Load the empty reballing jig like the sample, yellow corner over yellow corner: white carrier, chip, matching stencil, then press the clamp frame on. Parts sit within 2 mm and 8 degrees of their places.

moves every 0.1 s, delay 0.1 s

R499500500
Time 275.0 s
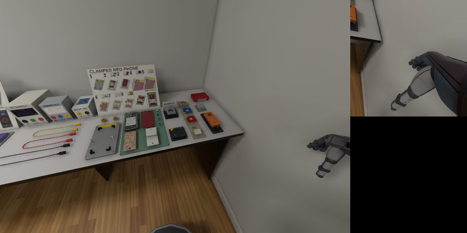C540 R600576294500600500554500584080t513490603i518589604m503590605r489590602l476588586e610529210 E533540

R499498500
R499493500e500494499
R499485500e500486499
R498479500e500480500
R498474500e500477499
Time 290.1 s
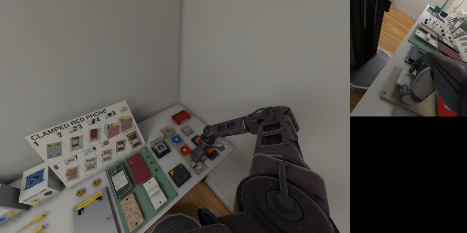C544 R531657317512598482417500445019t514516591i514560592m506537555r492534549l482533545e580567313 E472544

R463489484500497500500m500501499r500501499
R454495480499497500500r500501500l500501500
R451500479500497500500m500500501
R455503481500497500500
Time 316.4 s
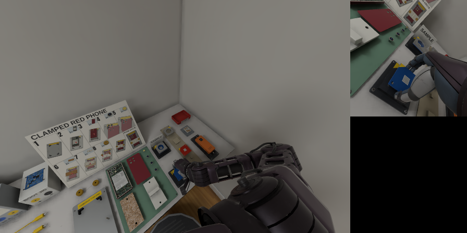C544 R506655307498600502438497579055t513505604i519572605m505572605r492535552l482534547e586592295 E472544

R499505500
hold
R499502499
hold
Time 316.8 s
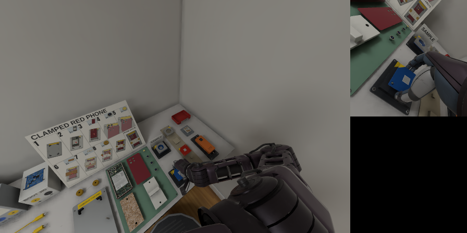C544 R506656307498600502438497579054t513505604i519572605m505572605r492535552l482534547e585592294 E472544

R499501500
hold
hold
R500500499500501500500t501508500i500496500m500496500
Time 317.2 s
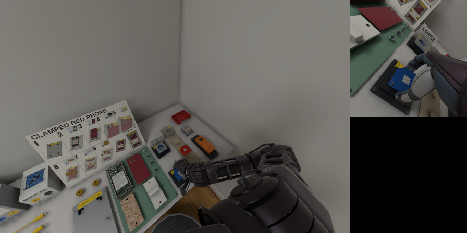C544 R506656307498600502438497579055t512505604i519572605m505572605r492535552l482534547e585593294 E472544

R500500499500502500500r500500499
Rt500502500i500499500m500499500r500500499
Rt500498500i500502500m500502500r500500501
Rt500496500i500504500m500504500r500500501
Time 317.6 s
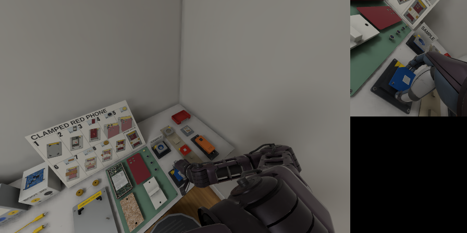C544 R506656307498600502440497580054t513505604i520572605m505572605r492535551l482534547e585593294 E472544

Rt500494500i500505500m500505500
Ri500504500m500504500
hold
Rt500499500i500502500m500502500r500500501l500500501
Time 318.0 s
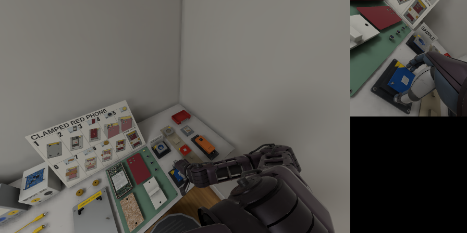C544 R506657307498600502440497580065t512499604i520577605m505577605r492535552l482534547e585593294 E472544

R499498500i500502500m500502500r500500502l500499502
R498491503500499500500r500499502
R497485509r500499502l501499502
R496486525500499499500
R494491542
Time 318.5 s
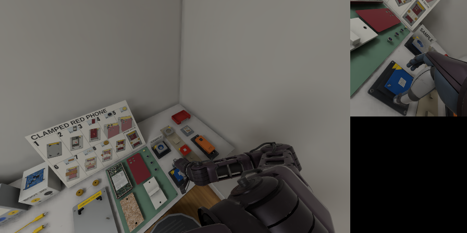C544 R505654308498600502439497579068t512499604i520579605m506579605r492534554l482533549e586591295 E472544

R492496554
R492498557499500500500
R492499556
R492499555e484495518
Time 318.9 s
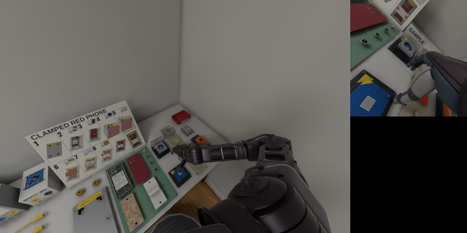C544 R503651327499600501439499579068t512499604i520579605m506579605r492534555l482533550e582588301 E472544

R492500555
R491500555
R489500555500500499500
R486499555
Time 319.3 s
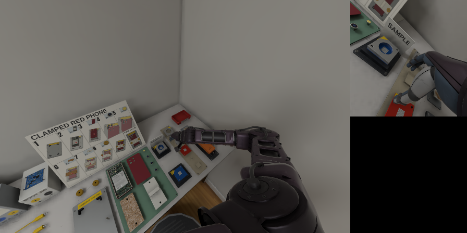C544 R500652349499600501439499579068t512499604i520579605m506579605r492534555l482533550e575587308 E472544

R481499551
R477500547500501500500
R478500535
R482500524
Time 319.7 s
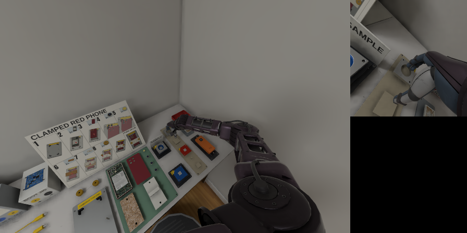C544 R493652370500600500439500579068t512499604i520579605m506579605r492534555l482533550e561589315 E472544

R490500511
hold
hold
hold
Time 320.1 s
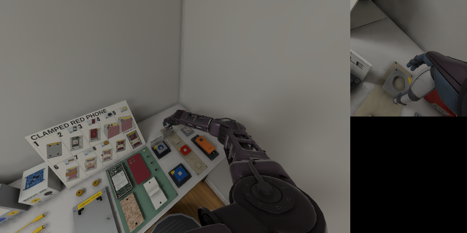C544 R488652376500600500439500579068t512499604i520579605m506579605r492534555l482533550e553589318 E472544

hold
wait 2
R500499498
hold
R500499498
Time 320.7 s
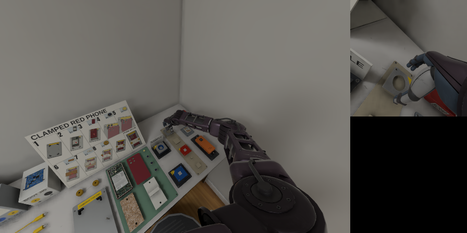C544 R488652376500600500439500579068t512499604i520579605m506579605r492534555l482533550e553589318 E472544

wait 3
R499505498
R500510498
R500512498
R500511498
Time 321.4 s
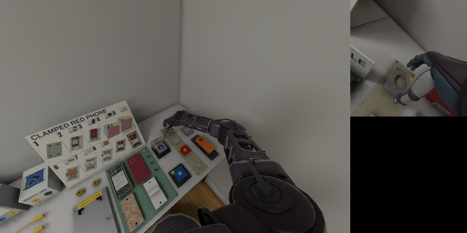C544 R488654376500600500439500579068t512499604i520579605m506579605r492534555l482533550e553590318 E472544

R499509498
R499508499
hold
hold
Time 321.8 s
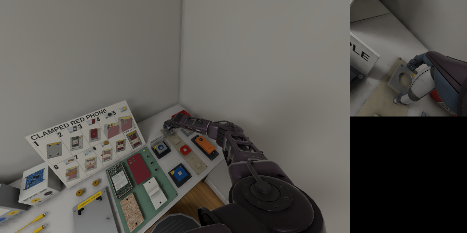C544 R488658376500600500439500579068t512499604i520579605m506579605r492534555l482533550e552592317 E472544

hold
Rt500506500i500495500m500495500
hold
Rt500506500i500495500m500495500
Rt500505500i500495500m500495500
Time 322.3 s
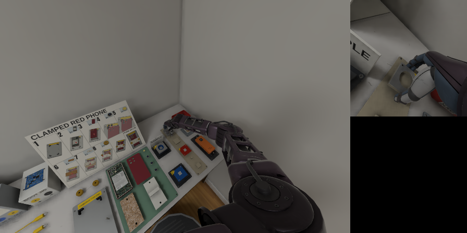C544 R488658376500600500439500579060t512503604i520575605m506576605r492534555l482533550e551592317 E472544

Rt500506500i500495500m500495500
Rt500502500i500499500m500499500
Rt501508500i500498500m500498499
Rt501514500i500495500m500495499r500500498l500500498
Rt501517499i499493500m500493499
Ri499492500r500500497l501500498
Ri499491500m499491499l501500498
Rr499500498
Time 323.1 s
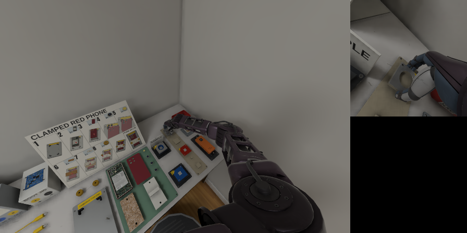C544 R488658376500600500439500579053t513507605i520573605m506573605r492534552l483533547e551592317 E472544

Rr499500498l500500498
hold
Rt500516499m500492499r500500498l500500498
Rt500521497i500489499m500490498r500501498l500501499
R500495498t502537491i499481498m500482496
R500490498500499500500t505550481i498473495m500475493
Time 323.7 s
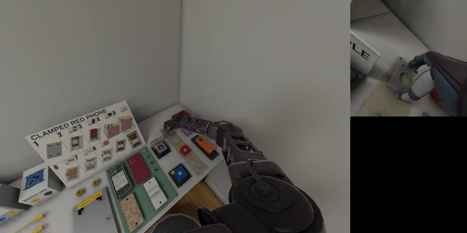C544 R488658376500600500439500579053t512507605i520572605m505572605r492534549l482533544e551592317 E472544

R504482494500493500500m499474493r500501499l500501499
R508480489500487500500t505550479i498471494m499473492e520483503
R514484481500482500500r500501499
R517491475500480500500r500501499l500501499
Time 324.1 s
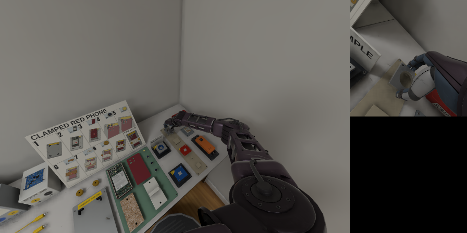C544 R490652373500600500431500572051t512508605i519572605m505572605r492535548l482534544e556589317 E472544

R517497470500479500500
R515499468500479500500
R512500466500479500500
R509499466500479500500
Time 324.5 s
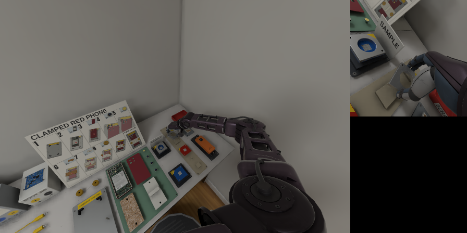C544 R497651362500600500413500549051t512508604i520572605m505572605r492536547l482535543e567584315 E472544

R507499466499479500500
R506500465499479500500
R504500465499479500500
R504500465500479500500
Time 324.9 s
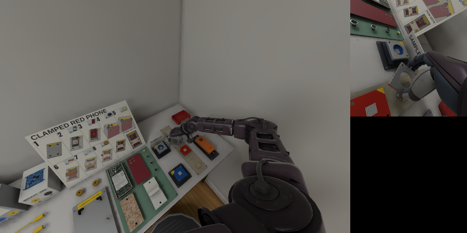C544 R500651349500600500403500522051t512508604i520572605m505572605r492536547l482535543e574581312 E472544

R504499465500480500500
R504499465500480500500
R504500465500479499500
R504500465500479499500
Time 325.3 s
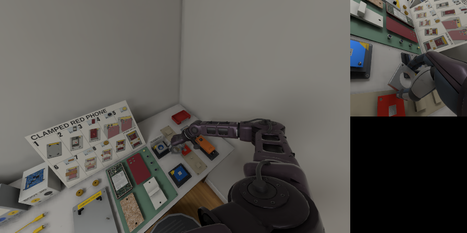C544 R502651335500600500400500494051t512508604i520572605m505572605r492536547l482535543e578580310 E472544

R504499465499479500500
R504499466499479500500t507550479
R504500466499479500500
R503500465500479500500e502497500
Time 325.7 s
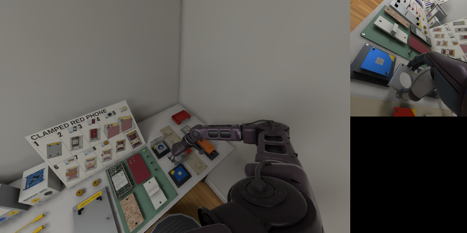C544 R504651322500600500406500466051t512508604i520572605m505572605r492536547l482535543e580580308 E472544

R503500465500480500500
R503501467500481500500
R503505475500486500500
R502508484500492500500
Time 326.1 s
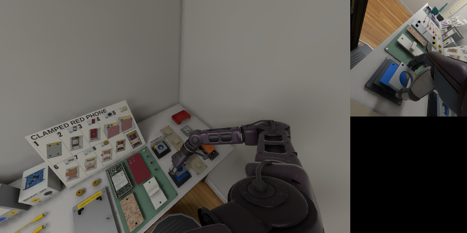C544 R506651309499600500418500442051t513508605i520572605m505572605r492536547l482535543e581579308 E472544

R500506492499497499500
hold
hold
hold
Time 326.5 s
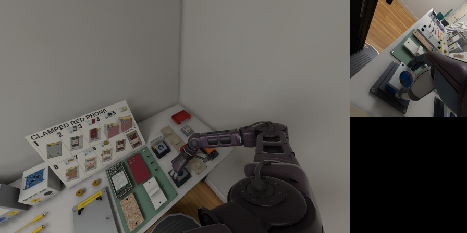C544 R506653306500600500421500438051t513508605i520572605m505572605r492536547l482535543e580580308 E472544

hold
hold
R499500501
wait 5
R500500500
R500501500
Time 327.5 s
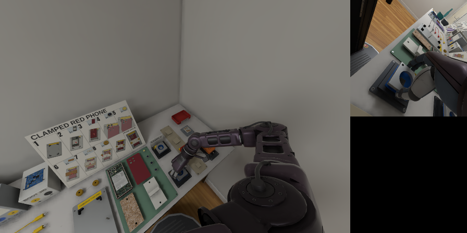C544 R506653306500600500421500438051t513508605i520572605m505572605r492536547l482535543e580581308 E472544

R499502500
R499503500
R499503499
R499504499
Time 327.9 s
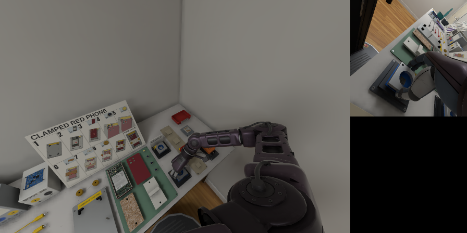C544 R506654307500600500421500438051t513508605i520572605m505572605r492536547l482535543e579581308 E472544

R499505499
R499505499t504550479
R500505499
R500506499
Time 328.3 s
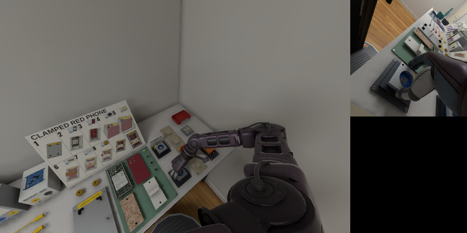C544 R506655307500600500421500439051t513508605i520572605m505572605r492536547l482535543e579582308 E472544

R499508500500500500500
R499509500
R500510500
R500510500
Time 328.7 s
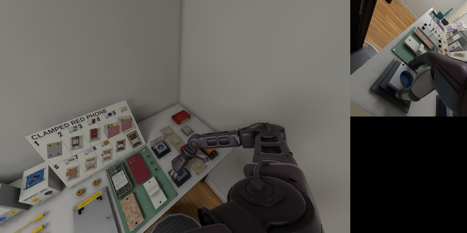C544 R506656307500600500421500439051t513508604i520572605m505572605r492536547l482535543e579582309 E472544

hold
hold
R500510500
R500511500
R500512500
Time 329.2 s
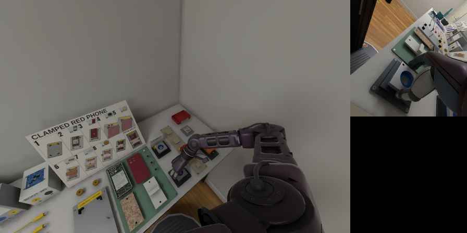C544 R506656307499600500421499439051t512507604i520571605m505571604r492536547l482535543e579582309 E472544

R500513500
hold
hold
hold
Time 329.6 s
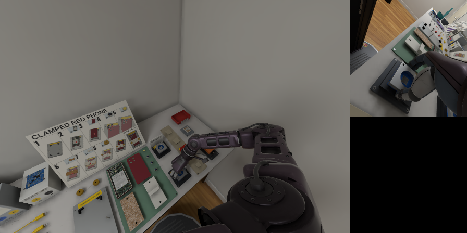C544 R506657307499600500421499439051t512507604i520571605m505571604r492536547l482535543e579583309 E472544

R500513500
R500514500
R500516500
R500517501
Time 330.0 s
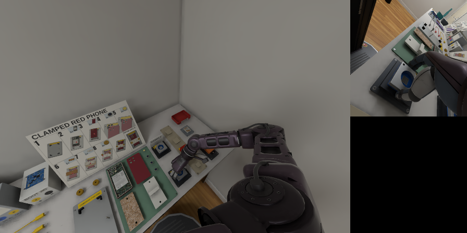C544 R505657307499600500421499439051t512507604i520570605m505570604r492536547l482535543e579583309 E472544

R501517501
hold
hold
R501513501t502529495i499487499m500487498
R501509501t500499500i500499500m500499500
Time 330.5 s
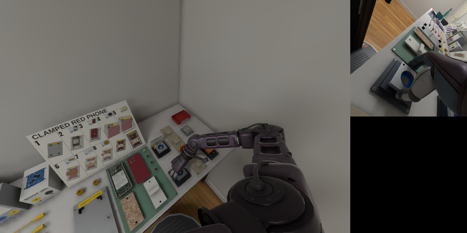C544 R505657308499600500421499439051t512506604i520570605m505570604r492536547l482535543e578583309 E472544

R501505501t500498500i500502500m500502500
R501502500m500501500
R500501500t500498499i500503500m500502500
Rt500492499i500506501m500506501r500499501l500499501
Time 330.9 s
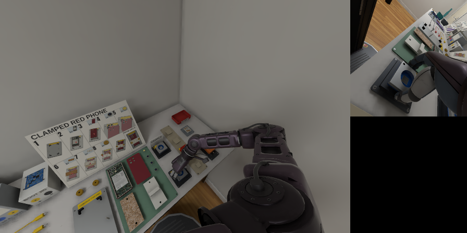C544 R506657307499600499421499439056t512504604i520573605m506573604r492536547l482535543e579582308 E472544

Rt500490499i500511500m500511501r500499504
Rt500496500i500508500m500511501r500499503l501498504
Rt500502501i500502500r500499506l500499503
R499499499t500504501i500496500m500497500l501498503
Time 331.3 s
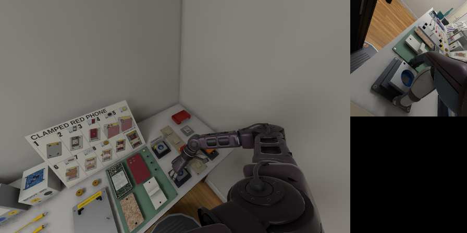C544 R506657307500600500421500439074t512496603i520583605m506584605r492534551l482533545e579583308 E472544

R500495499t500503501m500494501l500500504
R500491499i500497500r500500502
R499489500t500501500m500497500l500500501
R499488500l500500501
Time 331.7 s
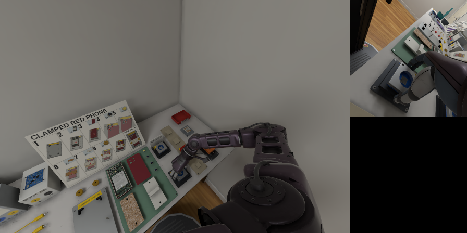C544 R506655306500600500421500439066t512500604i520578605m506579606r492534555l482533550e579582308 E472544

R499492499
R500497499
hold
Rt500507500i500493500m500494500
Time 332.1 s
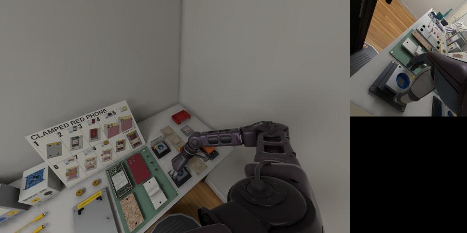C544 R506652307500600500421500439065t512500604i520578605m506578605r492534556l482533550e580580308 E472544

Rt500513500i500487500m500488500
Rt500513500i500487500m500488500
Rt500505500i500497500m500498500
Rt502521497i499490499m499491498r500500498l501500498
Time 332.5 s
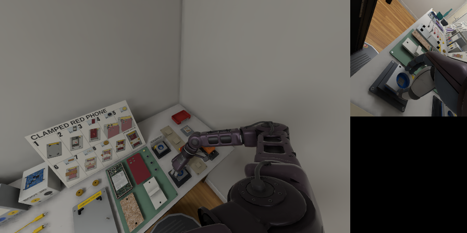C544 R506652307500600500421500439041t512512604i520565605m506566605r492534556l482533550e580580308 E472544

Rt501504500i500497500m500497500r499500500l501500500
Rt502521495i499487498m500487497r500500499l500500499
Rt499493501i500503501m500501501r500500501l500500501
Rt499491501
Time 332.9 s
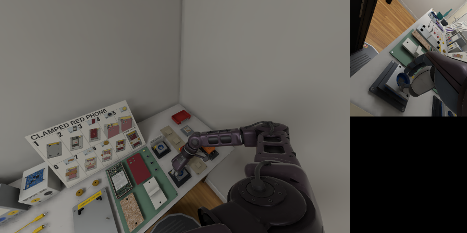C544 R506652307500600500421500439017t514528602i519557604m505558604r492534555l482533549e580580308 E472544

hold
hold
hold
hold
R499500499500500501500
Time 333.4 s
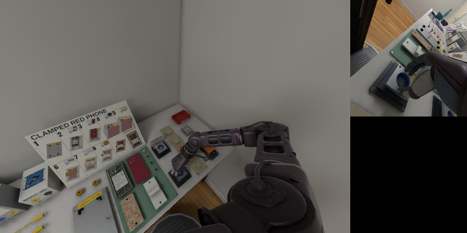C544 R506652307500600500421500439035t513516604i520563606m505563605r492534556l482533550e580580308 E472544

R499501499499500502500
R500502499
R500503499
R500504499
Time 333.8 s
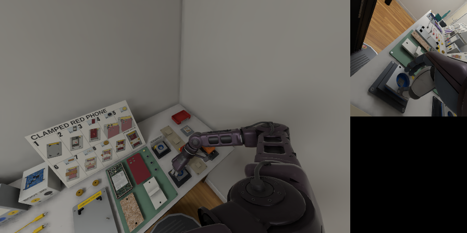C544 R506652306498600499421498439035t512515604i520563606m505563605r492534556l482533550e581580308 E472544

R499505500
R499507500
R500509500i501500499
R500510500
R500511500t500501501
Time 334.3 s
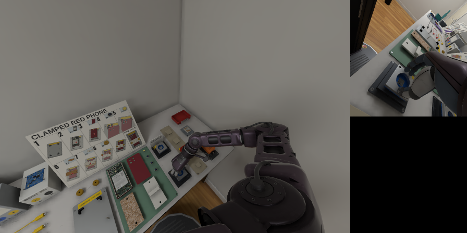C544 R506653307498600499421498439036t513515604i520563605m505563605r492534556l482533550e580581308 E472544

R500512500
R501513500t500505500i500499500m500499500
R501515500t501512498i499495500m500495499r500500498l500500498
R501516500t501519496i499492499m500492498
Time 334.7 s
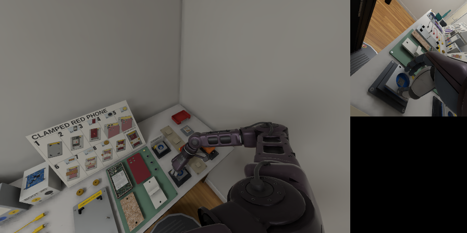C544 R506653307498600500421498439036t513515604i520563605m505563605r492534556l482533550e580581309 E472544

Rt501520496i499491499m500492498r500500497l501500498
Rt501518497i499491499m500497499l501501498
Rt501513498i499492500m500501501r500500498
Rt501510499i499494500m500504502r500500498l500500498
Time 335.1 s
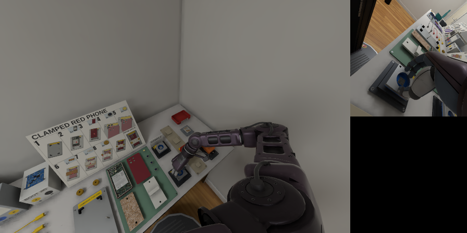C544 R506653308498600499421498439031t513516604i520564605m505555603r492534553l483533548e580581309 E472544

Rt500507499i500495500m500504501r500500498l500500498
R500515499t500505500i500497500m500504501r500500498
R500511499t500504500r500501499
R500506499t500504501m500502501
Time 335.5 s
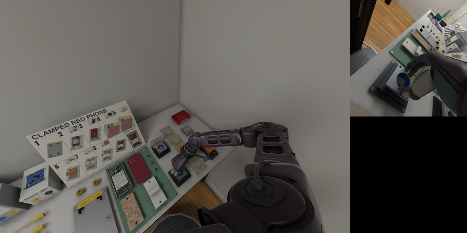C544 R506653308498600499421498439034t513515604i520564605m505559604r492534550l482534545e580581309 E472544

R500501499500500499500r500501501l500500501
R500498499501500498500t500504500
R499497499t500499500i500503501m500505500r500500501l500500501
Rt500489500i500511501m500512500r500500502l500500502
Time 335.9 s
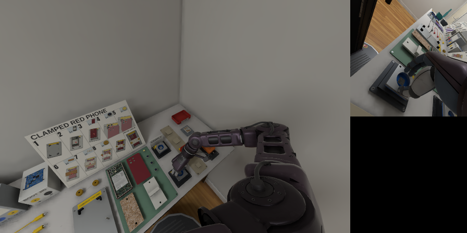C544 R506652306500600500421500439031t513518604i520562605m505561605r492535551l482534546e580580307 E472544

Rt500482500i500516500m500516500l500500503
Rt500485500i500513500m500513500
Rt500491500r500500502
Rm500503500l500500501
